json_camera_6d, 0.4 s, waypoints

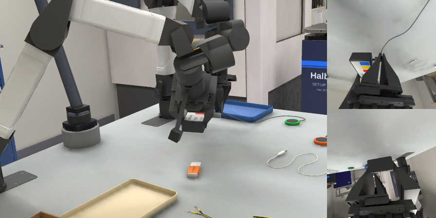R 73 34 1033, 16 47 87, -98 -6 21, 52. L 144 4 1114, -1 100 4, 93 3 -37, 6. Camera 392, -7 -96 -27
{"right": {"position": [0.073, 0.034, 1.033], "rotation": [-0.146, 0.881, -0.450, -0.976, -0.055, 0.209], "gripper": 0.052}, "left": {"position": [0.144, 0.004, 1.114], "rotation": [0.374, -0.033, 0.927, 0.927, 0.027, -0.373], "gripper": 0.006}}

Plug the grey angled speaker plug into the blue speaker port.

{"right": {"position": [0.073, 0.034, 1.033], "rotation": [-0.146, 0.882, -0.449, -0.976, -0.053, 0.212], "gripper": 0.041}, "left": {"position": [0.143, 0.003, 1.115], "rotation": [0.368, -0.023, 0.929, 0.929, 0.038, -0.367], "gripper": 0.000}}
